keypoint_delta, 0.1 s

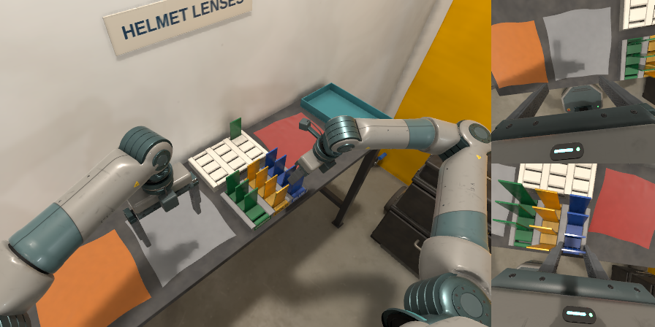R 174 721 573, -22 94 27, 77 0 64, 50. L -170 641 356, 0 100 0, 77 0 64, 128. Base. Camera 829, 1 76 65, 100 -1 0

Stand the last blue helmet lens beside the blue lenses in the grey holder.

R500507500503501504496501498 L500500500 B500500500
